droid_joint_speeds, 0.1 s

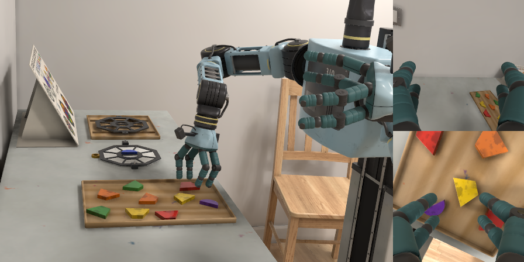R joints 75 56 -91 131 -114 75 -38, 380 -127 65, 17 14 -98, 44 -89 -5, 56, tips 19 -36 131, 19 36 131, -19 37 131, -19 -37 131. L joints 4 39 68 125 -79 87 -88, 371 425 427, 89 -46 -7, -41 -85 34, 112, tips 19 66 131, 19 -66 131, -19 -66 131, -19 66 131. Torso joints 672. Base. Camera 749 1158 585, -26 -92 -28, -97 25 7

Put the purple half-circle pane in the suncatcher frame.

[-0.06, -0.24, -0.11, 0.07, -0.26, -0.11, -0.32, 0.49, 0.000, 0.000, 0.000, 0.000, 0.000, 0.000, 0.000, 0.000, 0.000, 0.000, 0.000, 0.000, 0.00, 0.00, 0.00, 0.00, 0.00, 0.00, 0.00, 0.00, 0.000, 0.000, 0.000, 0.000, 0.000, 0.000, 0.000, 0.000, 0.000, 0.000, 0.000, 0.000, 0.000, 0.000, 0.000, 0.00]
